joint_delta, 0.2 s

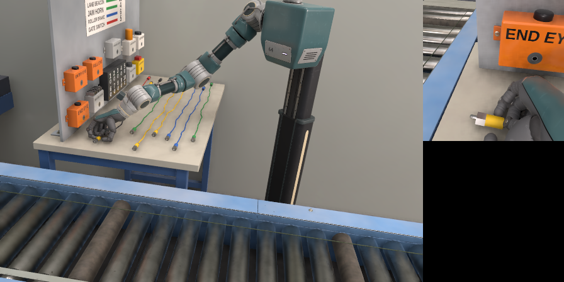R joints 31 24 -31 67 2 -48 94, 705 -233 850, 43 34 -84, 60 -80 -1, 12, tips 17 28 106, 17 67 108, 6 43 74, -10 40 66, -21 39 59. Torso joints 804. Base. Camera 1139 989 1486, -56 -71 -43, -81 58 9

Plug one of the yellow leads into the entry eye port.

R499499500496500505501499t500500500i500500500m500500500r500500500l499500501 B500500500
